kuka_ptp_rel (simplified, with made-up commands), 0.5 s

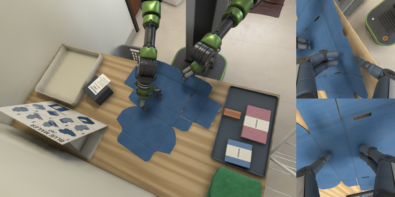R joints -18 17 60 -22 -42 -129, 597 -53 20, 2 17 -98, -96 29 3, 71, tips 0 -46 145, 12 42 145, -12 43 145. L joints -15 -4 93 3 -109 -28, 406 77 54, 17 -41 -90, -74 55 -39, 33, tips 0 27 130, 12 -23 130, -12 -23 130. Torso joints 761. Base. Camera 856 230 884, -28 -33 -90, -43 88 -19

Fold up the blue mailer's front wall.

R: PTP_REL {A1 -0.03, A2 -0.06, A3 0.13, A4 -0.03, A5 -0.06, A6 0.02}
R: GRIP(70.8)
R: SET_thumb({thumb_x 0.0, thumb_y 2.1, thumb_z -0.8})
R: SET_index({index_x 0.0, index_y 1.2, index_z 0.0})
L: PTP_REL {A1 0.92, A2 7.42, A3 -6.46, A4 -0.31, A5 -0.99, A6 -0.93}
L: GRIP(23.4)
L: SET_thumb({thumb_x 0.0, thumb_y -1.6, thumb_z -0.3})
